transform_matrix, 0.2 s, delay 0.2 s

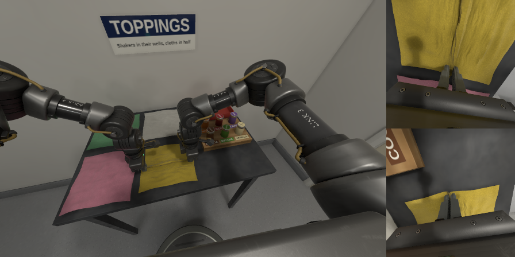R 460 -50 14, 0 0 -100, -100 -7 0, 3. L 446 169 14, 0 0 -100, -100 -7 0, 9. Base. Head -9 46. Camera 128 -12 568, 69 -10 -72, -15 -99 0
right matrix: 0.071 -0.997 0.002 0.460 -0.997 -0.071 0.002 -0.050 -0.002 -0.002 -1.000 0.014; gripper: 0.003
left matrix: 0.073 -0.997 0.003 0.446 -0.997 -0.073 0.004 0.169 -0.004 -0.003 -1.000 0.014; gripper: 0.009
base: 0.000 0.000 0.000
head: -0.151 0.800

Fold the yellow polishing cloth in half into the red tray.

right matrix: 0.071 -0.997 0.001 0.461 -0.997 -0.071 0.002 -0.050 -0.002 -0.001 -1.000 0.016; gripper: 0.004
left matrix: 0.073 -0.997 0.001 0.446 -0.997 -0.073 0.003 0.169 -0.003 -0.002 -1.000 0.015; gripper: 0.004
